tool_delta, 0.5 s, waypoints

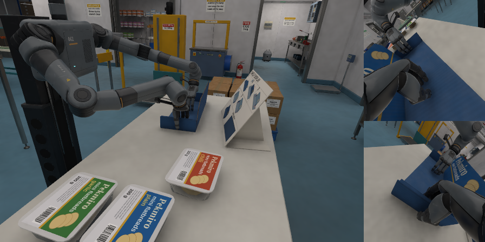R -5 446 935, 0 100 0, 23 0 97, 24, tips 17 26 124, 25 67 125, 6 67 124, -14 68 121. L 50 458 1204, 0 100 0, 24 0 97, 20, tips 18 -31 123, 25 -67 124, 6 -67 124, -14 -68 121. Base. Camera 476, 1 42 91, 100 -3 0

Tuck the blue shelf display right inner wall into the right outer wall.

R499499473500500500501t500500500i500501500m500500500r500500500 L500502489500500500503t498504501i500500500m500500500r500501501 B500500500
